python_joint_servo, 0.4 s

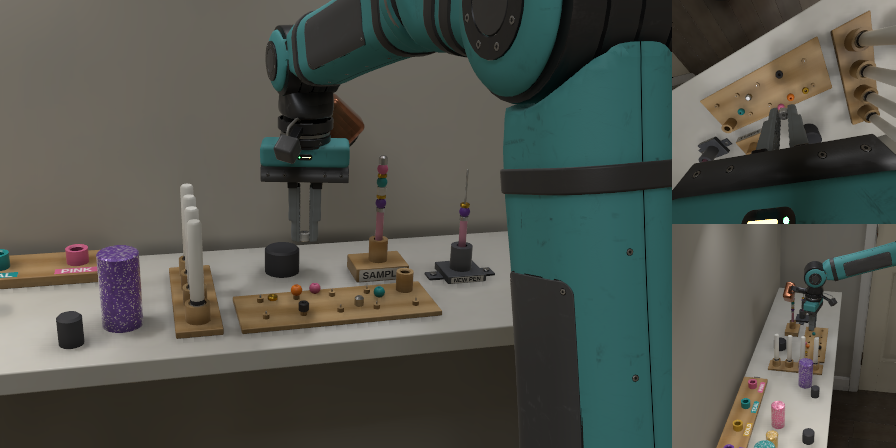R joints -10 10 97 0 73 19, 738 124 872, 0 0 -100, 15 99 0, 12. Camera -273 253 1256, 93 -16 -34, -16 -99 2
arm.servo_j([-0.180, 0.174, 1.696, 0.000, 1.267, 0.332])
arm.gripper.move(0.012)

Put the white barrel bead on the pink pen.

arm.servo_j([-0.039, 0.197, 1.572, 0.001, 1.372, 0.506])
arm.gripper.move(0.000)
